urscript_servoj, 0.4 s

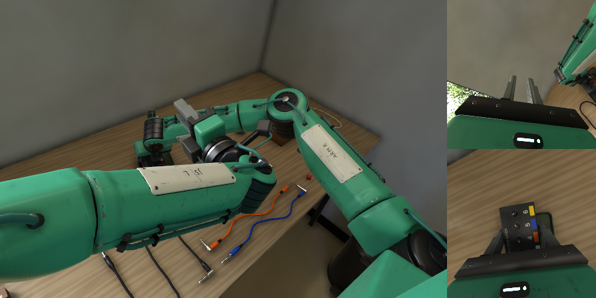R joints 99 26 -123 68 79 -55 73, 820 -267 36, 44 -18 -88, -38 -93 1, 72. L joints 126 -1 -104 111 28 -89 -142, 556 -165 415, 97 -23 3, -2 -24 -97, 24. Torso joints 521. Camera 224 149 735, 43 -61 -67, -75 -65 12
servoj([1.7195, 0.4547, -2.1464, 1.1861, 1.3846, -0.9515, 1.2690]) # right
rq_move(88) # right
servoj([2.1950, -0.0176, -1.8158, 1.9460, 0.4866, -1.5546, -2.4825]) # left
rq_move(199) # left
set_torso([0.521])

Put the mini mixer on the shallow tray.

servoj([1.7374, 0.4792, -2.1456, 1.2551, 1.3822, -0.9984, 1.3304]) # right
rq_move(112) # right
servoj([2.1953, -0.0176, -1.8156, 1.9474, 0.4864, -1.5560, -2.4817]) # left
